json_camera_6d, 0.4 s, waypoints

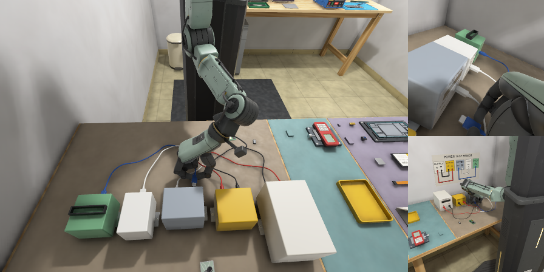R -32 132 595, -2 81 58, -100 0 -4, 4, tips 25 39 129, 24 69 131, 8 54 75, -13 52 67. Base. Camera 564, 3 -65 -76
{"arm": {"position": [-0.032, 0.132, 0.595], "rotation": [0.030, 0.584, -0.811, -0.999, 0.001, -0.037], "gripper": 0.004, "thumb": [0.025, 0.039, 0.129], "index": [0.024, 0.069, 0.131], "middle": [0.008, 0.054, 0.075], "ring": [-0.013, 0.052, 0.067]}, "base": [0.000, 0.000, 0.000]}

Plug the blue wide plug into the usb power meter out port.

{"arm": {"position": [-0.016, 0.151, 0.591], "rotation": [0.040, 0.584, -0.811, -0.999, 0.007, -0.044], "gripper": 0.000, "thumb": [0.024, 0.042, 0.127], "index": [0.025, 0.067, 0.130], "middle": [0.008, 0.053, 0.080], "ring": [-0.013, 0.050, 0.071]}, "base": [0.000, 0.000, 0.000]}
